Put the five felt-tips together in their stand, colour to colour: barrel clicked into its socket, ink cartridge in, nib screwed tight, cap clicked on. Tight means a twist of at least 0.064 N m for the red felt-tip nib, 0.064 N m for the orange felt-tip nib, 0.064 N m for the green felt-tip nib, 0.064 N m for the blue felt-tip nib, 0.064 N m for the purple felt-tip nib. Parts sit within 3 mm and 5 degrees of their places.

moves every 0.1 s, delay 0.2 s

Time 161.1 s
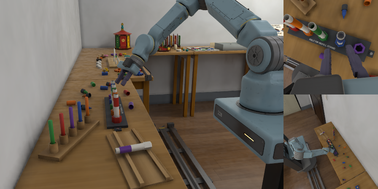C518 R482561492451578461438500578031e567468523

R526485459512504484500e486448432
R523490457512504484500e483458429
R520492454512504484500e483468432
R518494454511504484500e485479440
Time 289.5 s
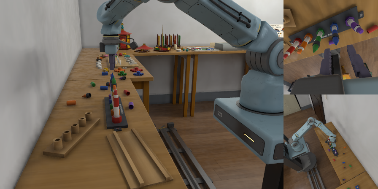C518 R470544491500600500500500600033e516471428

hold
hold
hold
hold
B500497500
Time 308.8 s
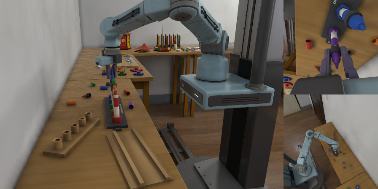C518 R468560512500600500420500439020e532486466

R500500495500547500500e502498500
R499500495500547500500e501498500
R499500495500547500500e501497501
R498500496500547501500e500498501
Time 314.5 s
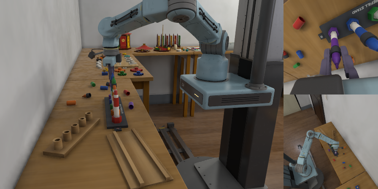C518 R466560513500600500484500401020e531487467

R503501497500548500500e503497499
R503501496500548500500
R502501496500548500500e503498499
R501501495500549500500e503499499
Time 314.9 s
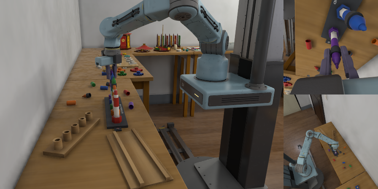C518 R468560512500600500422500438020e532486466

R501501495500548500500e502498500
R500501495500548501500e502498500
R499501496500548501500e501499500
R498501496500548500500e500499501
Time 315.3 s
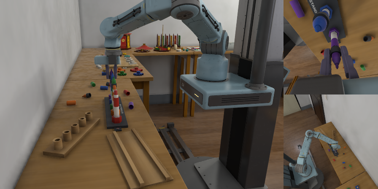C518 R468560510500600500400500507020e533485466

R497501496500547500500e499499501
R497501497500548500500e499499501
R496501497500549500500
R496501498500549500500e498500501
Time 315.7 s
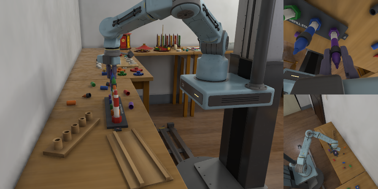C518 R468560508500600500429500571020e534484466

R497501499500538501500e499501500
R498501499500524500510
R499500499499512500500
R499500500
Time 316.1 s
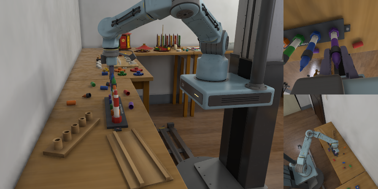C518 R467560508500600500484500599020e533484467

hold
hold
R501500499500490500500
R503499498500476500500e503502497
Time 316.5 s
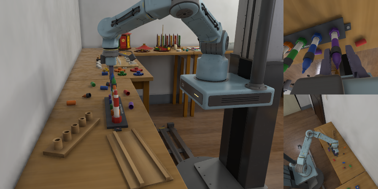C518 R466561507500600500491500600030e533483467

R505499498500464500500
R505500501500457500500
R505500503500453500500e503500498
R504500504500452500500e501502498
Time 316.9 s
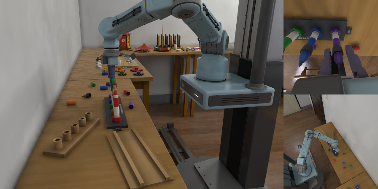C518 R468560507500600500453500588030e534484466

R503500504500452500500e500502499
R502500506500453500500e499501500
R502500506500453500500e499501500
R501500506500453500500e498501501
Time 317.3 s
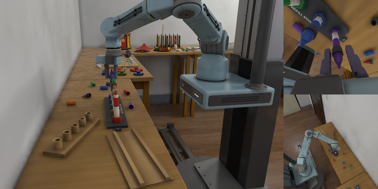C518 R469560509500600500406500535030e534484466

R499500506500453500500e497502501
R498500506500452500500e495503502
R497500505499451499500e495503502
R496500505499451499500e494503502
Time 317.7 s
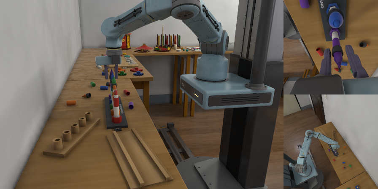C518 R469560511500600500406500465030e534485466

R495500504500451500500e495503501
R495500503500450500500e496503501
R495501502500450500500e495505501
R494500501499450500500e495505501
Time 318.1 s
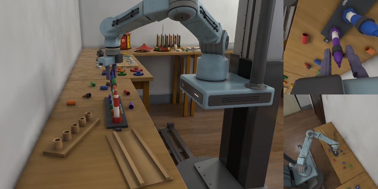C518 R467560513500600500463500407030e531486467

R493500500499449500500e496504501
R493500499500448500500e496504501
R494500497500449500500e497504500
R495500496500448500500e498505499
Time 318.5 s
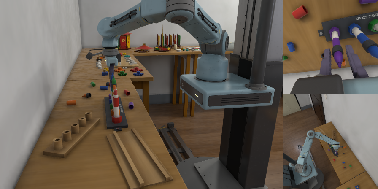C518 R465560514500600500529500404030e529488467

R496500496500450500500e500505498
R499500495500460499500e501504498
R502500495500472499470e503502497
R502500497500485500500
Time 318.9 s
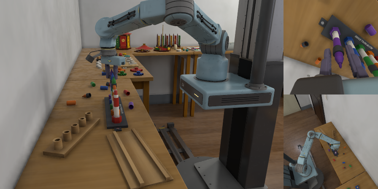C518 R463560512500600500587500450030e529490467

hold
hold
hold
hold
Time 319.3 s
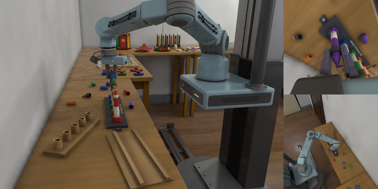C518 R464560511500600500595500468020e530490466

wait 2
R500501501500513500500
R501501503500528500500
R502501503500539500500e500498501
R503501503500547500500
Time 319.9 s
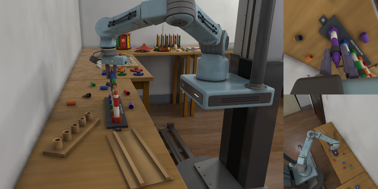C518 R464560511500600500592500460020e529490466

R504501503501549500500
R504501502500550500500e502497500
R505501501500551500500e502498499
R505501500501550500500e503498499
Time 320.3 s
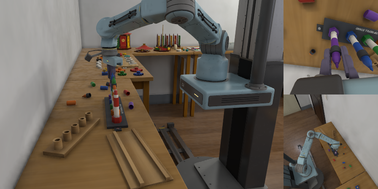C518 R465560512500600500548500412020e530488467

R505501499500549500500e503497500
R504501498500548500500e503497500
R504501498500549500500e503497499
R504501497500548500500e503497499
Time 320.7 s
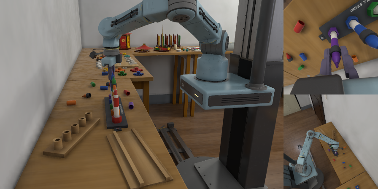C518 R467560513500600500465500406020e531486467

R503501496500549500500e503498499
R502501496500548500500e503497500
R501501495500548500500e502497500
R501501495500548500500e502498500
